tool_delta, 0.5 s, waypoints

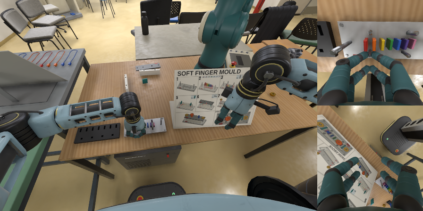R 244 381 236, 0 100 0, -59 0 -81, 48, tips 19 -32 131, 19 32 131, -19 32 131, -19 -32 131. L -106 552 256, -3 100 -1, 99 3 14, 3, tips 19 9 131, 19 -11 131, -19 -7 130, -19 5 131. Base. Camera 591, 0 79 61, 100 0 0

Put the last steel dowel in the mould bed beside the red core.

R500500500500500500499t500500500i500501500m500501500r500499500 L500500500500499500519t500510500i500490499m500490500r500513500 B500500500
